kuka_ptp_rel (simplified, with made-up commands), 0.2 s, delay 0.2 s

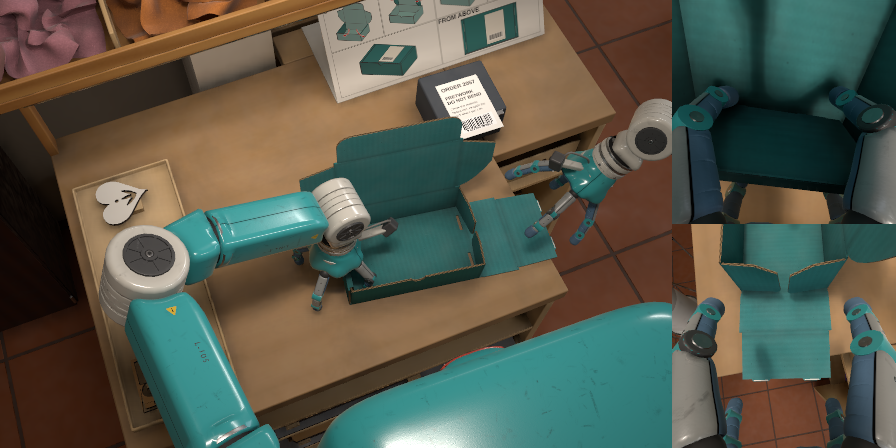R joints 55 81 -69 118 108 -46 90, 390 -249 76, 7 57 -82, 61 -68 -42, 126, tips 0 -72 123, 73 0 123, 0 73 123, -72 0 123. L joints 87 33 -96 98 -94 70 -50, 419 95 17, 2 6 -100, -68 -73 -6, 104, tips 0 59 123, 59 0 123, 0 -58 123, -59 0 123. Torso joints 467. Base. Camera -56 225 1168, 43 -13 -89, -33 -94 -2

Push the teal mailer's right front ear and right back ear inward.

R: PTP_REL {A1 0.08, A2 -0.02, A3 -0.30, A4 0.13, A5 -0.76, A6 -0.12, A7 0.54}
R: SET_thumb({thumb_x 0.0, thumb_y 4.1, thumb_z 0.0})
R: SET_index({index_x -4.6, index_y 0.0, index_z -0.4})
R: SET_middle({middle_x 0.0, middle_y -3.7, middle_z 0.1})
R: SET_ring({ring_x 3.8, ring_y 0.0, ring_z 0.0})
L: GRIP(111.5)
